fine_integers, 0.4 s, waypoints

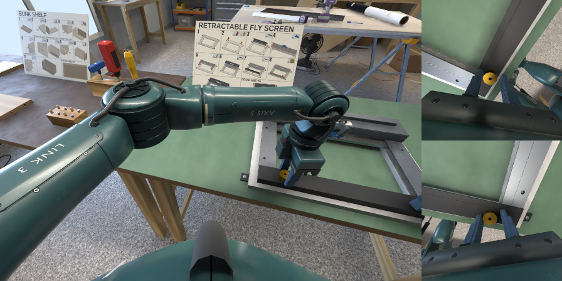R 304 -482 54, 0 1 -100, 19 -98 -1, 36. L 377 -191 56, 0 -1 -100, -100 0 0, 36. Base. Head 0 45. Camera 111 0 437, 71 0 -70, 0 -100 0
30375,-48199,5445,-31144,-2981,-93,3619,37743,-19105,5599,22149,-22147,112,3619,0,0,0,20,7784

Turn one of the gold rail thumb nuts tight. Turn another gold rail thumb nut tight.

30365,-48197,5477,-26896,-16180,-226,3619,37733,-19106,5587,29552,-10411,-26,3619,1,-1,-1,24,7766
